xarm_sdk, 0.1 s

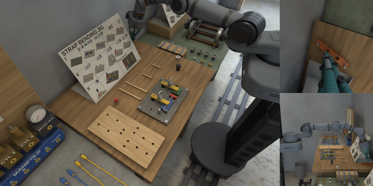R 791 -153 56, 30 -6 -95, -65 -74 -16, 3. Base. Camera 355 756 741, 25 -58 -77, -93 -37 -2
arm.set_servo_cartesian([790.9, -153.2, 56.5, -170.7, -15.4, -43.7])
arm.set_gripper_position(21)
base.move(0.0, 0.0, 0.0)

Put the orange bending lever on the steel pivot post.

arm.set_servo_cartesian([790.8, -152.3, 55.8, -170.7, -15.4, -43.7])
arm.set_gripper_position(44)
